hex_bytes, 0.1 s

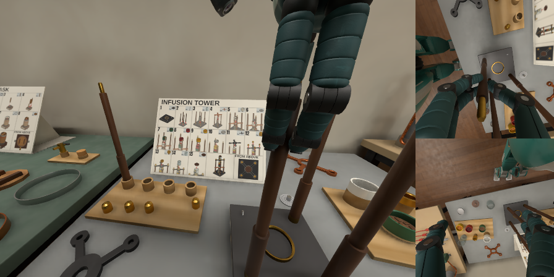R 329 -90 -37, 1 100 0, -96 1 27, 126, tips 0 -75 146, 12 74 147, -12 74 147. L 76 49 128, 0 100 0, 40 0 92, 4, tips 0 11 144, 12 -11 146, -12 -8 146. Base. Head 15 23. Camera 1074, 0 39 92, 100 0 0

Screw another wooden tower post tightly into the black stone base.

8008008008008008000008008008008008008008008008007F88018007FB7FCAC5FFF800800800800800800800800800800800800800800
